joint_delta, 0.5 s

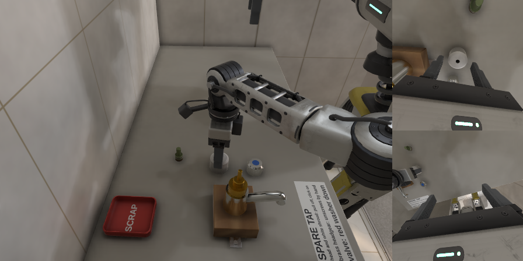R joints 118 12 -89 85 117 -99 75, 402 2 322, 0 0 -100, 0 -100 0, 110. L joints 70 50 -77 97 77 -89 -139, 458 248 53, -1 0 -100, -8 -100 0, 65. Torso joints 435. Base. Camera 463 725 526, 9 -76 -64, -99 -12 0

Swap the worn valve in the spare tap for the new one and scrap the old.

L466493488481473543493492
